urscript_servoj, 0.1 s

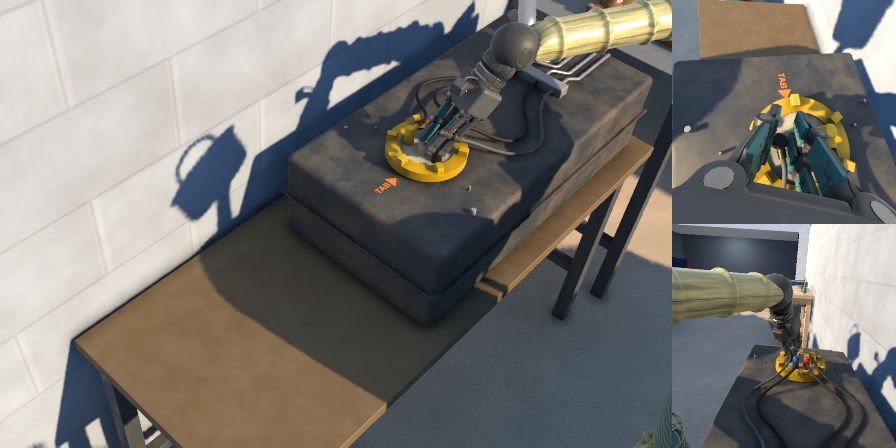R joints 143 73 42 117 107 53 -5, 698 -358 287, 42 38 -82, 67 -75 0, 19. Torso joints 516. Base. Camera 503 867 1349, 20 -65 -73, -94 -35 5
servoj([2.4956, 1.2681, 0.7412, 2.0399, 1.8709, 0.9199, -0.0900])
rq_move(211)
set_torso([0.516])
set_base([0.000, 0.000, 0.0000])

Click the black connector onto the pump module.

servoj([2.4982, 1.2692, 0.7430, 2.0376, 1.8751, 0.9242, -0.0929])
rq_move(177)
